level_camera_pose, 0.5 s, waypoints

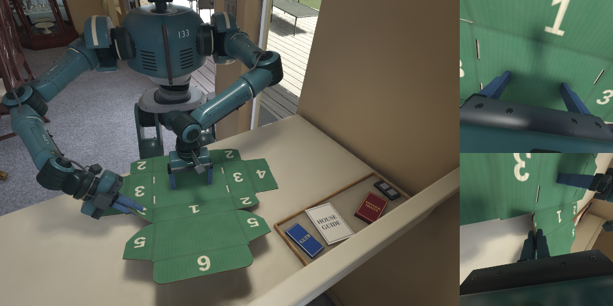R -231 598 439, 75 66 3, 56 -66 50, 5. L -101 632 569, 0 100 0, -98 0 -22, 99. Base. Camera 646, 2 66 75, 100 -3 0
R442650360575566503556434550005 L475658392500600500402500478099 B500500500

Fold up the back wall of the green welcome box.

R440649369571569486543474586005 L475663392500600500402500478100
